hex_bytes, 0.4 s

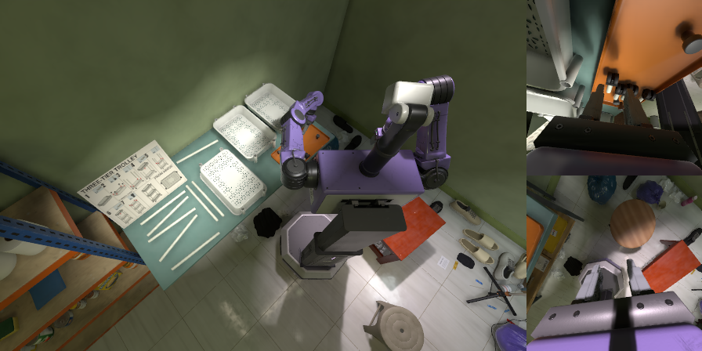R 598 1095 729, 0 98 18, 100 0 -1, 44. L 196 1168 861, -31 86 -41, 80 1 -60, 36. Base. Camera 1259, -2 90 44, 100 2 0

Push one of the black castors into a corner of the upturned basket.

8008008008008008008768047F683D7FD7C48299D6800800800
